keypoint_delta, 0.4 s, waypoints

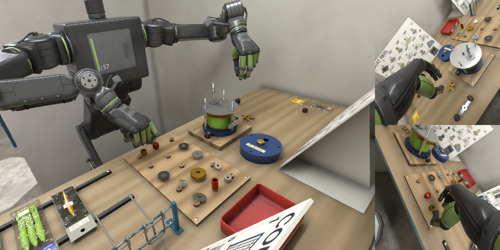R -162 362 536, 0 100 1, 97 0 -24, 15, tips 17 25 107, 17 68 108, 6 43 74, -10 40 66, -22 39 60. L 174 236 760, 0 100 1, -29 -1 96, 20, tips 15 -29 124, 24 -64 125, 6 -64 125, -10 -40 66, -21 -39 60. Base. Camera 408, -3 49 87, 100 7 0

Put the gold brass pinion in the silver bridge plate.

R502537498497500499506500497t500500500i499500500m500500500r500500500l500500500 L500500500499500505501500496t499500500i500500500m500500500r500500499l500500500 B500500500
